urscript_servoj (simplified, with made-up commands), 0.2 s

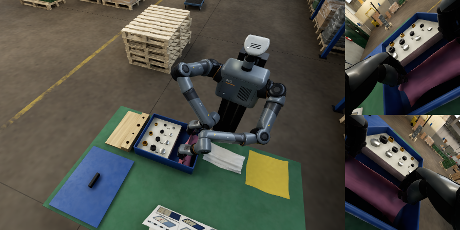R joints 105 46 -116 112 -94 86 -18, 416 -154 922, 0 0 -100, 17 -99 0, 1, tips 17 41 122, 25 62 123, 6 54 125, -13 54 121. L joints 57 15 -50 76 68 -65 -24, 591 -124 922, 0 -1 -100, -16 99 -1, 0, tips 18 -43 124, 25 -59 123, 6 -51 126, -13 -50 121. Torso joints 683. Base. Camera 1148 80 1985, -58 -31 -76, -51 86 3
right: servoj([1.8297, 0.8115, -2.0319, 1.9508, -1.6400, 1.4975, -0.3171])
right: rq_move(254)
right: set_thumb([0.017, 0.041, 0.122])
right: set_index([0.025, 0.062, 0.123])
right: set_middle([0.006, 0.054, 0.125])
right: set_ring([-0.013, 0.054, 0.121])
left: servoj([0.9991, 0.2640, -0.8744, 1.3285, 1.1914, -1.1372, -0.4215])
left: rq_move(255)
left: set_thumb([0.018, -0.043, 0.124])
left: set_index([0.025, -0.059, 0.123])
left: set_middle([0.006, -0.051, 0.126])
left: set_ring([-0.013, -0.050, 0.121])
set_torso([0.683])
set_base([0.000, 0.000, 0.0000])

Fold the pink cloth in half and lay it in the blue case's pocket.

right: servoj([1.8186, 0.8191, -2.0439, 1.9487, -1.6576, 1.4856, -0.3200])
right: rq_move(255)
right: set_thumb([0.018, 0.046, 0.120])
right: set_index([0.025, 0.060, 0.123])
right: set_middle([0.006, 0.051, 0.123])
left: servoj([1.0047, 0.2386, -0.8848, 1.2921, 1.1849, -1.1180, -0.4300])
left: set_thumb([0.018, -0.053, 0.120])
left: set_index([0.024, -0.057, 0.123])
left: set_middle([0.006, -0.046, 0.124])
set_base([0.000, 0.000, 0.0001])
